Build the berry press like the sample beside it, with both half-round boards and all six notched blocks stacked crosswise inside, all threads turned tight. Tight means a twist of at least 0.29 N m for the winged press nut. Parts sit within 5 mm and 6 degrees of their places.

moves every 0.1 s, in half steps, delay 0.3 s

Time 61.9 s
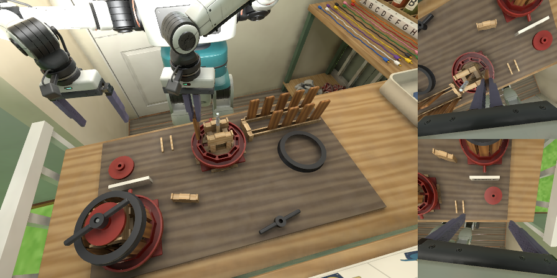C558 R411617342500600500400500491128e354560390 L484621344500600501400500508010e544529381

hold
hold
L500502502
L502504504498500498500
L502510502
L500516502
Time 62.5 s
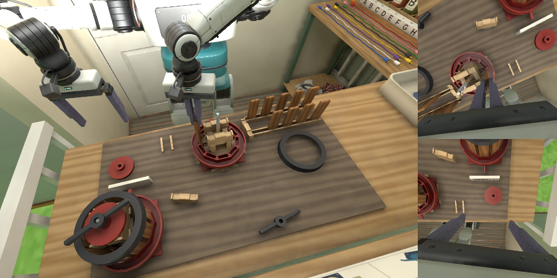C558 R411617342500600500400500491128e354560390 L484624344500600500400500508010e544530380

L500524500
L500526500
L500526500
L500524500
L500514500
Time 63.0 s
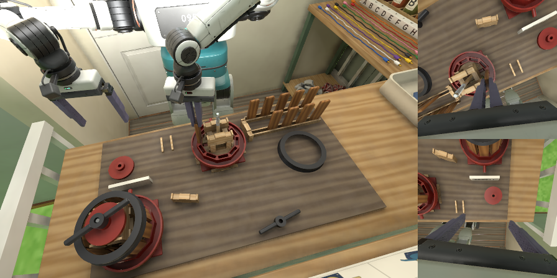C558 R411617342500600500400500491128e354560390 L484628345501600500400501508010e543531380

hold
hold
L502506500500500500510
L502506500500500500508
hold
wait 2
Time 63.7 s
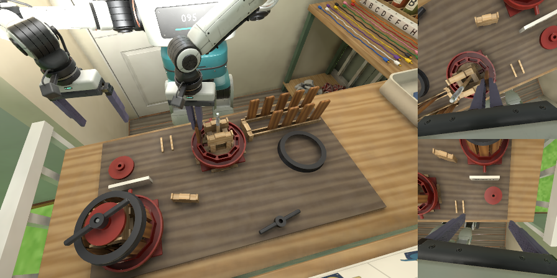C558 R411617342500600500400500491128e354560390 L484631344501600500400501508010e543532378

L500502500
L500494500
L500478500
L502454502500502500500
L509432509500506500500
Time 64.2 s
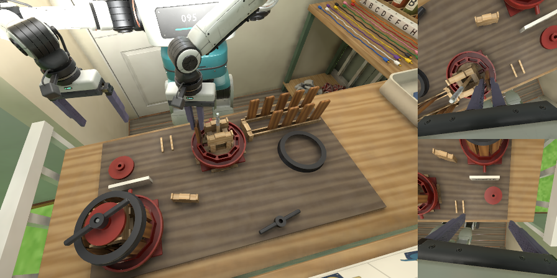C558 R411617342500600500400500491128e354560390 L484632345501600500400501508018e543532378

L524432523500514500500
L540452537502522500500
L565476546502534500505
L591494548500548500500
L610506544500556500511e610510540
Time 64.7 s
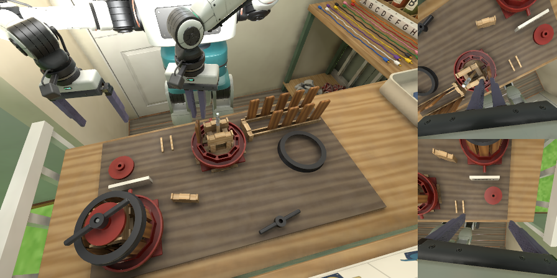C558 R411617342500600500400500491128e354560390 L487618348501600500401501515018e548527383

L619510533502558498500e614524543
L623510520502558498505e612538547
L626510510502560498500e609548552
L628510506500560498500e600556559
L628510504500558498500e589560564
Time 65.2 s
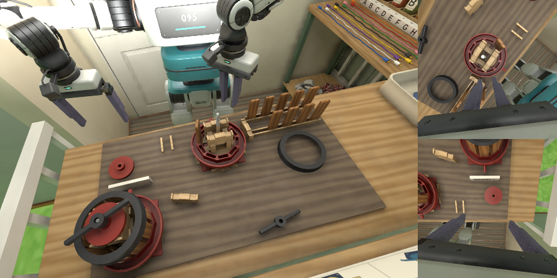C558 R411617342500600500400500491128e354560390 L514617359500600499419500559034e575528394

L618514505500554496500
L602520507502548496500e561566551
L578534509502536498500e546566537
L552554506500522498500
L528554503500512498500
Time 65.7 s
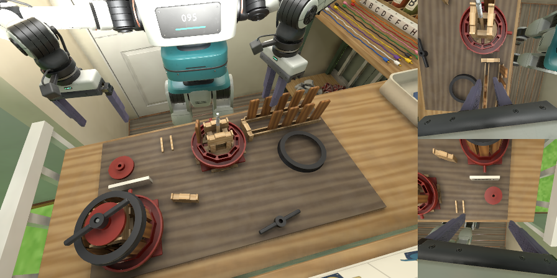C558 R411617342500600500400500491128e354560390 L547620362500600499461501592034e601544411

L510534501
L502514500500500498500e502512496
hold
hold
hold
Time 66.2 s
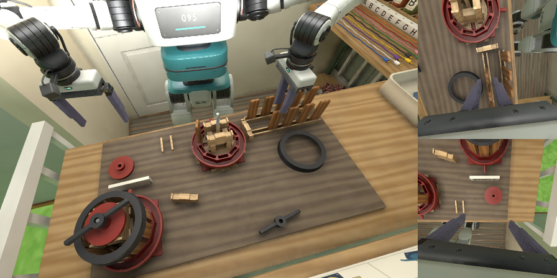C558 R411617342500600500400500491128e354560390 L557631363500600500476500597034e609556417

L498508500
L498520500
L500532500500500502500
L500538498
L500532500e503520494
L500522500500500500466e503520494
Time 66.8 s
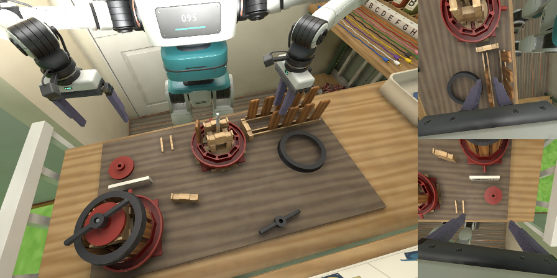C558 R411617342500600500400500491128e354560390 L557633363501600500476500597034e609558416

L500510500
hold
hold
L500500500
hold
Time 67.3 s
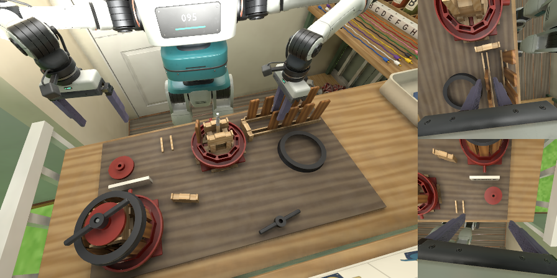C558 R411617342500600500400500491128e354560390 L557640363500600500476500597028e610562415

L500498500
L500484500
L498468500
L494446497500502500500
L485430490500506500500
L463430474500512500500
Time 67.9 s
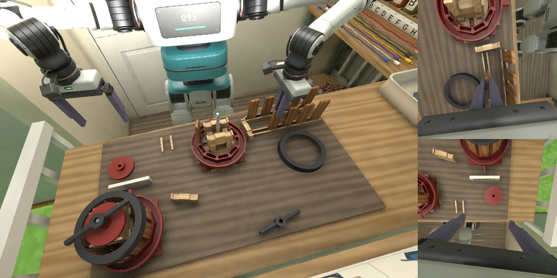C558 R411617342500600500400500491128e354560390 L557638363500600500476500597010e610562416

L440438457502518498500
L426442441500522498500e438442425
L421442433500526500500e430448426
L419440429500528502500e425458429
L419442429498526502500e421466435
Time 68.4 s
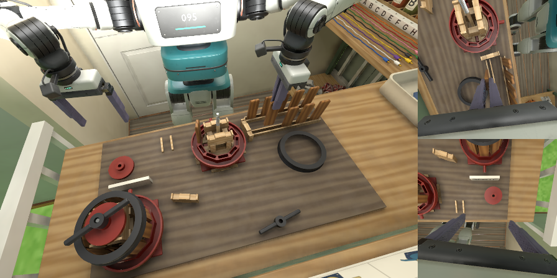C558 R411617342500600500400500491128e354560390 L547620356500600501487499599010e604553408

L421446433498524502500e420472443
L422454441498524500500
L413472446498526500500
L405494451498528500500
L407514464498524500500
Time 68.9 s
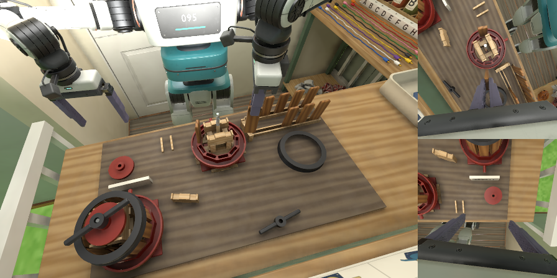C558 R411617342500600500400500491128e354560390 L525605337500600501511499599010e583542389

L418530479498520502500
L429552490498518502500
L440570497500514500500e458526475
L462574500500508500500e476524483
L484564500
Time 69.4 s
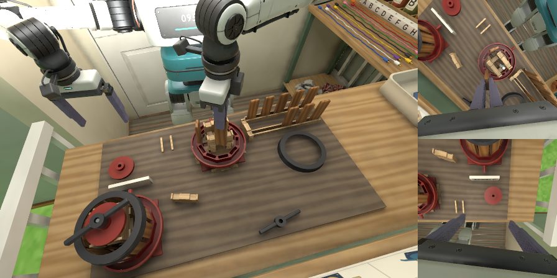C558 R411617342500600500400500491128e354560390 L501607327500600500533500594010e560543375

L498542500
L502520500
L500508500
L500502500
hold
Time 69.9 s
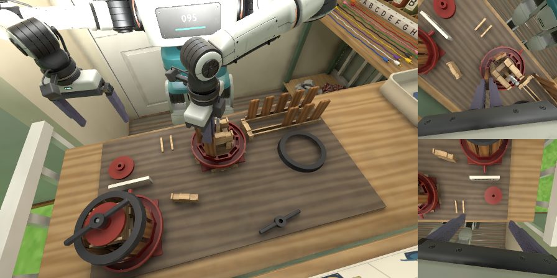C558 R411617342500600500400500491128e354560390 L494623327500600500538500592010e555549371

hold
hold
L502500500500500502500
L502502502
L502510502
L500516500
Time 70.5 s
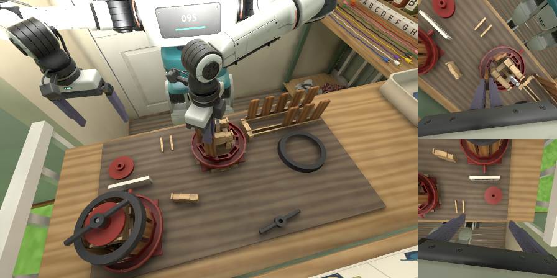C558 R411617342500600500400500491128e354560390 L494624327500600500538500592010e555550370

L500522500
L500526500
L500528500
L500524500
hold
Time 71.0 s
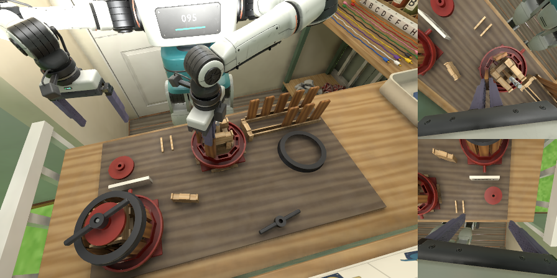C558 R411617342500600500400500491128e354560390 L495627327500600500538500592010e556551370

L500504500
hold
hold
L500502500500500500510
L500502500500500500508
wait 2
L500502500
hold
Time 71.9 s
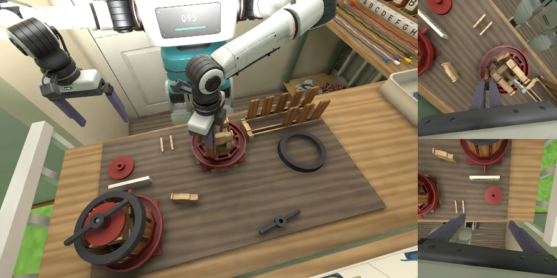C558 R411617342500600500400500491128e354560390 L495631327500600500538500592010e556553369

L500492500
L500476500
L506452501
L516432504500498500500
L535434512500492498500
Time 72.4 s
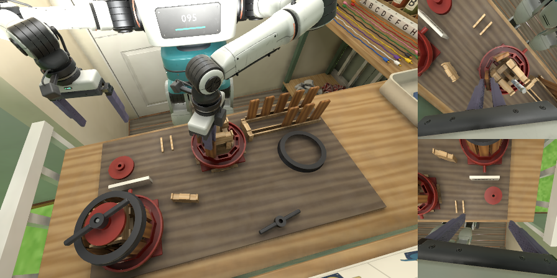C558 R411617342500600500400500491128e354560390 L495631327500600500538500592018e556553369

L558454521499484494500e543466529
L578478541497478492507e562466539
L589498564499470490500e577472549
L589508586499466490514
L579512601499464490500
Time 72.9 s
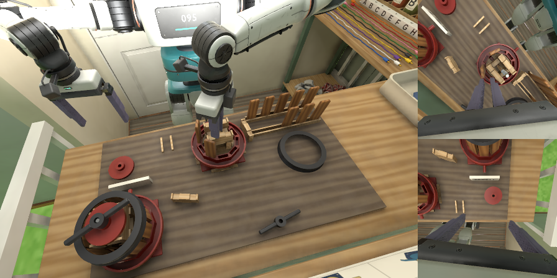C558 R411617342500600500400500491128e354560390 L502617329501600499532500595018e562546374

L570512610501464488513
L564510614501466488500
L560514609501468488500e546488553
L556520597503470488500e539494547
L544534573505476492500e529506529
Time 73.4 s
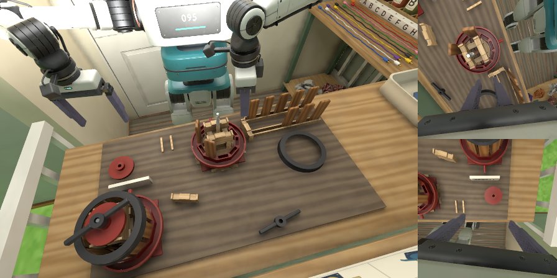C558 R411617342500600500400500491128e354560390 L524618354511599499502501600034e582540389

L531554546505484494500
L517552524502492496500
L507534511
L502516502
hold
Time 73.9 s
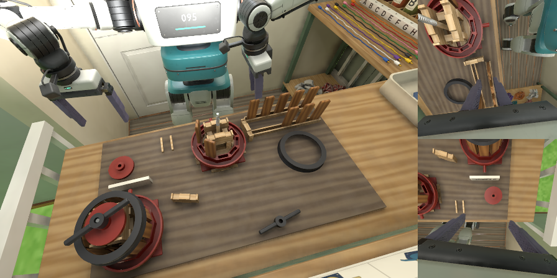C558 R411617342500600500400500491128e354560390 L537626376518598504478501598034e593541400

hold
hold
L498508502
L498520502500498500500
L498530502
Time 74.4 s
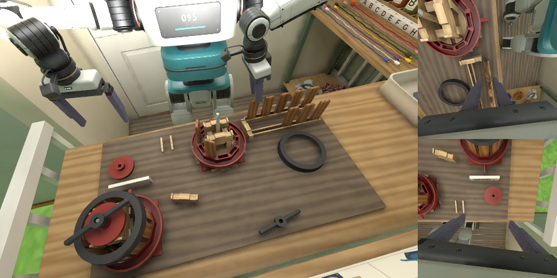C558 R411617342500600500400500491128e354560390 L538631377519598504477500597034e593543399

L500536500
L500532500
L500520500500500500466
L500510500
hold
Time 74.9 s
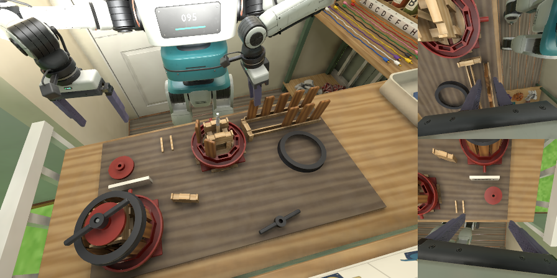C558 R411617342500600500400500491128e354560390 L538637378519598505476500597034e592545396

L500500500
hold
hold
hold
hold
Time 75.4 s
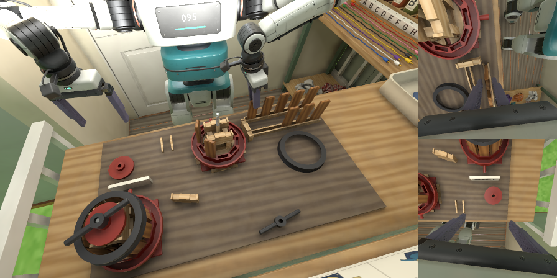C558 R411617342500600500400500491128e354560390 L538640378519598505476500597017e592546395

L500496500
L500484500
L498466500
L494440499500504500500e496472520
L484422498500508500500e490460521
L456422495500520500500
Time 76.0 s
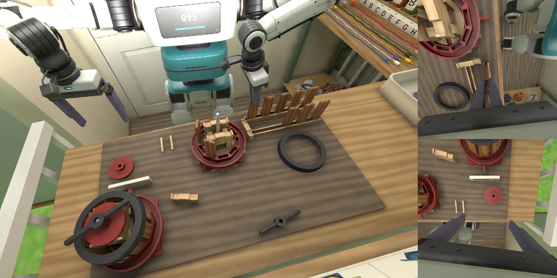C558 R411617342500600500400500491128e354560390 L538637378519598505476500597010e592546395

L429432488502534498500
L408438478502544498500
L397438468500552500500e416464460
L398436454500556502500e417472467
L404436443500558502500e423484467
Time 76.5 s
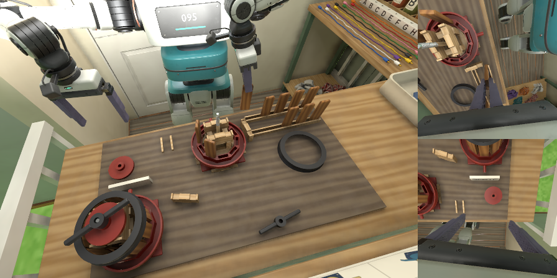C558 R411617342500600500400500491128e354560390 L526618375520598501496500600010e585536396

L411436430500560502500e429494468
L420438421500560502500e435500473
L433438412498558500500
L446442407498554500500
L460466411498546502500
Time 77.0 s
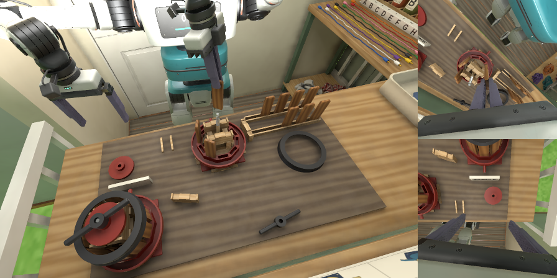C558 R411617342500600500400500491128e354560390 L500600360518598491548499588010e563530385

L471498420498540502500
L481536437498530500500
L489568454498520500500
L495598475498512500500e506538479
L499614492e510538479
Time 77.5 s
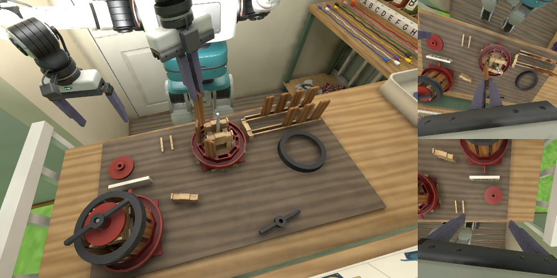C558 R411617342500600500400500491128e354560390 L488592337511598485581499558010e549534378

L502602500
L502580502
L500550500
L500524500
hold
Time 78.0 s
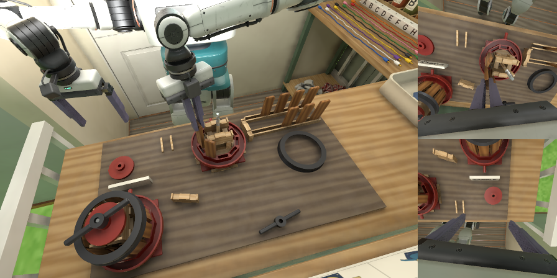C558 R411617342500600500400500491128e354560390 L487618333511598483585499552010e549544372

hold
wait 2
L498502502
L498504504
L500510504
L500516502
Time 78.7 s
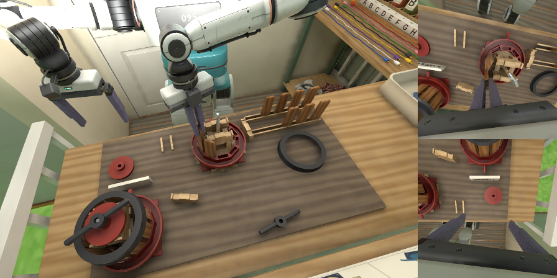C558 R411617342500600500400500491128e354560390 L487623333511598483585500552010e550547370

L500524500
L498528500
L500526500
L500522500
L500514500
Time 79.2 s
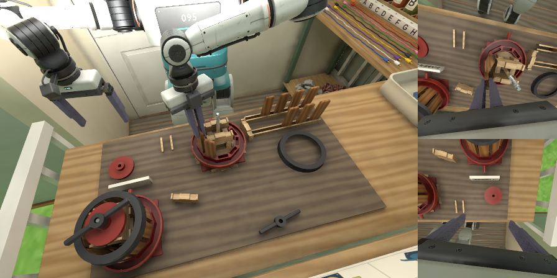C558 R411617342500600500400500491128e354560390 L487627333511598483585500552010e549549370

hold
L500504500500500502500
hold
hold
L500504500500500500518
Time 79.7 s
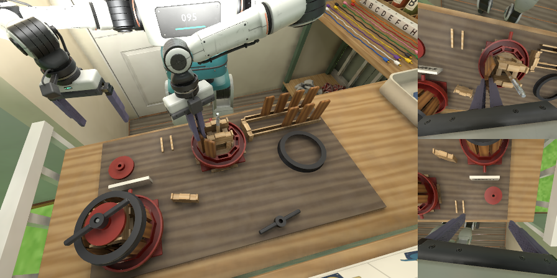C558 R411617342500600500400500491128e354560390 L487631333511598483585500552010e549551369

hold
hold
hold
L500496500
L500482500
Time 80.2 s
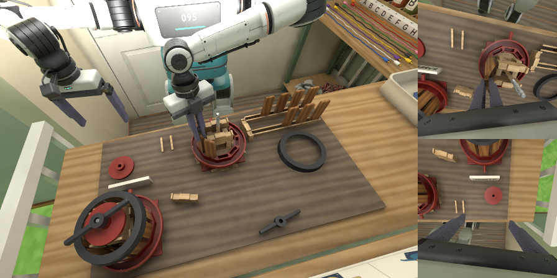C558 R411617342500600500400500491128e354560390 L487631334510598483585500553020e550551369

L500462500
L500434502
L506414503500496500500
L527418509502488500500
L550436520504480502500e541466527
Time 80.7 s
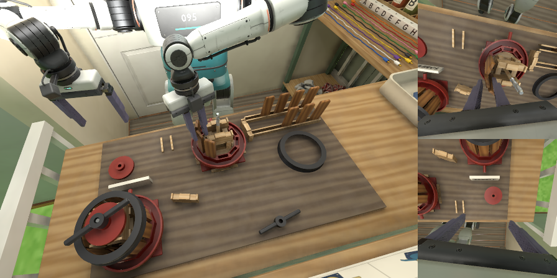C558 R411617342500600500400500491128e354560390 L487627333510598483585500552028e550549369

L579464531504468504500e567474532
L602488538506458505503e589490536
L614504543508452505500e600502541
L620514546508450505505e605510550
L622518546506448505500e606518560
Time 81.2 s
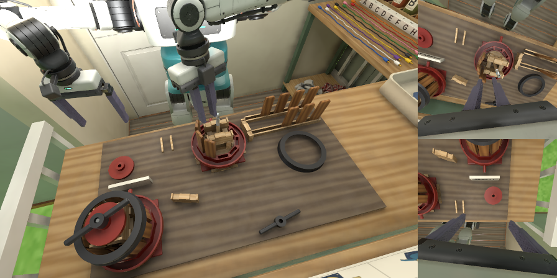C558 R411617342500600500400500491128e354560390 L497609338511598486576501565028e559540376

L621524548505448507500e603526570
L622526546505450507500
L622526546503450506500
L620528546503448506500
L618526543501448506500
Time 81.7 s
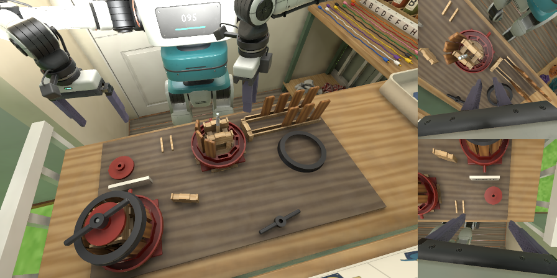C558 R411617342500600500400500491128e354560390 L529613350508600496538501592033e588544392

L610528538501454506500
L599534535502460504500e543554587
L570548524502470502500
L543558515500482500500
L519548506500492498500
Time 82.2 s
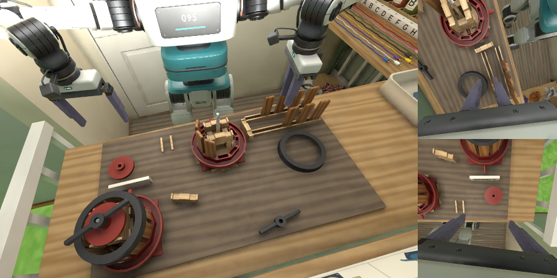C558 R411617342500600500400500491128e354560390 L561620363501600499492501600033e610560418

L506526501
L500508498
L500502498500500500500
hold
L500500500
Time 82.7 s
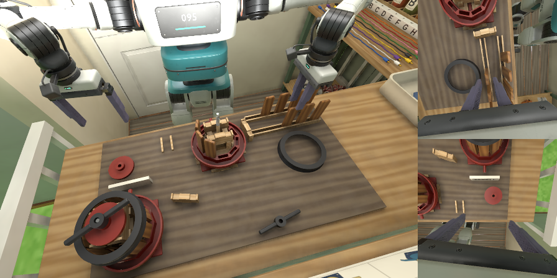C558 R411617342500600500400500491128e354560390 L572631367500600500476500597033e614568428

L500502500
L500510500
L502522500
L502536500500500498500
L500544500
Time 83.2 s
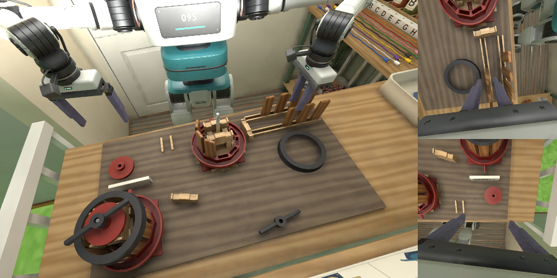C558 R411617342500600500400500491128e354560390 L572632367500600500476500597033e614568428

L500536500
L500524500500500500467
L500512500
hold
hold
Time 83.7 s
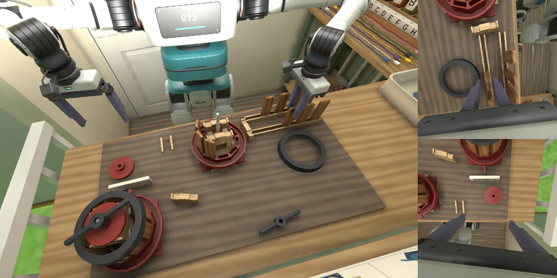C558 R411617342500600500400500491128e354560390 L572641367501600500476500597033e614570428

hold
hold
L500496500
L500482500
L498464500
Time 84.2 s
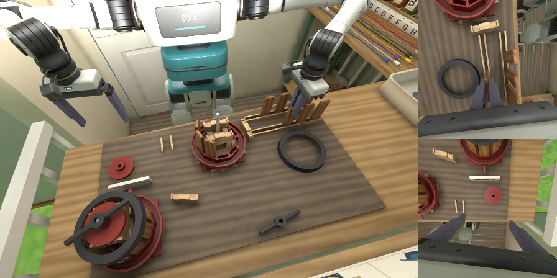C558 R411617342500600500400500491128e354560390 L572642367501600500476500597010e614570428

L492442495
L485426490e492468483
L463432474
L441450455500500500500
L421468435
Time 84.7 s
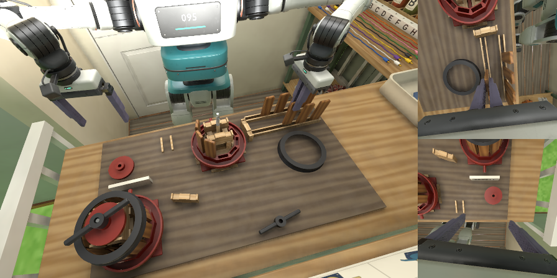C558 R411617342500600500400500491128e354560390 L571632366501600500476500597010e614569427

L408476421
L403478415e429450399
L403478415e420458407
L400480418498500502500e415470414
L396480424e410478422
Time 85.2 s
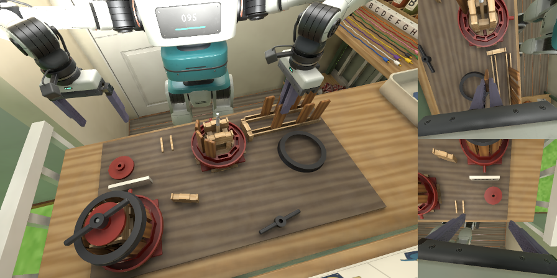C558 R411617342500600500400500491128e354560390 L552621350501600501476499597010e604555407

L390480435e403482429
L389482447e404488441
L397496466498502502500e417496454
L413516482
L441540491
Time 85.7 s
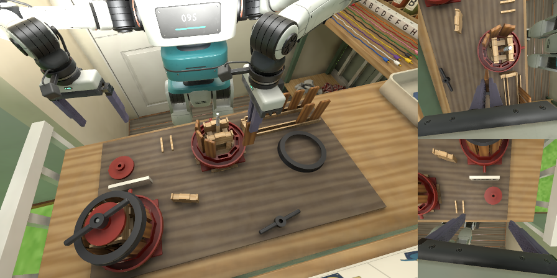C558 R411617342500600500400500491128e354560390 L523615330501600501476499597010e579546383

L464554496
L484544500
L496524502
L502508500
L502502500
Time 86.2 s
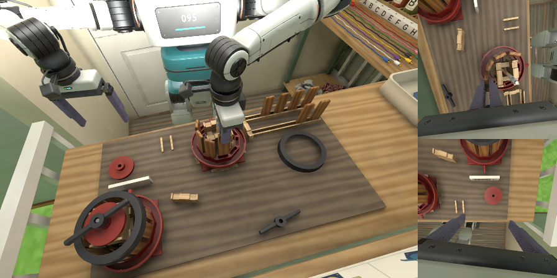C558 R411617342500600500400500491128e354560390 L505623326500600500477500597010e563549373

hold
L500500500
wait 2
L502504500500500498500
L502510500
L500516500
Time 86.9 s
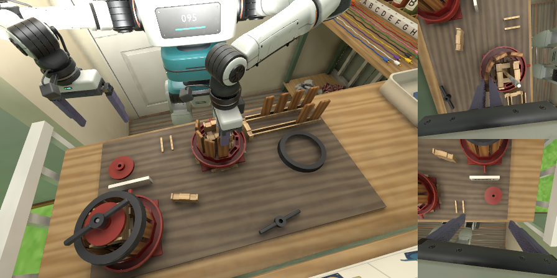C558 R411617342500600500400500491128e354560390 L505625326500600500477500597010e564550373

L500522500
L500528500
L500528500
L500524500
L500514500
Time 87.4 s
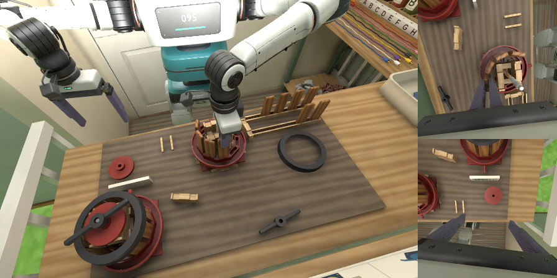C558 R411617342500600500400500491128e354560390 L505630326501600500477500597010e563552372

hold
hold
L500504498500500500518
hold
hold
hold
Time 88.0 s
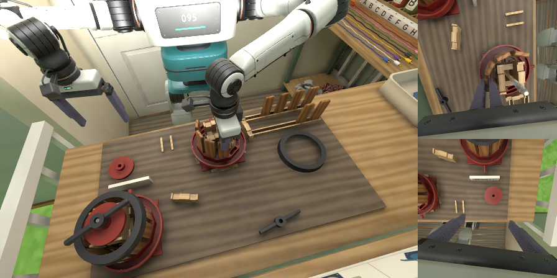C558 R411617342500600500400500491128e354560390 L505633326501600500477500597010e563554371

hold
hold
L500498500
L500488500
L500474500
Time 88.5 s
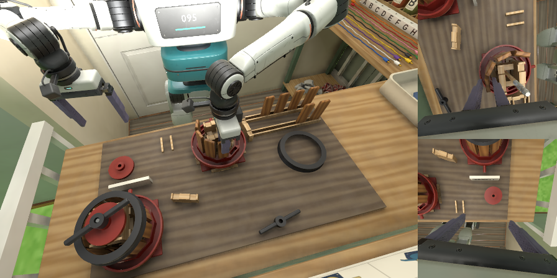C558 R411617342500600500400500491128e354561390 L505634326501600500477500597028e563554371

L500458500
L500446500
L500454502
L500468502e497480508
L500484500
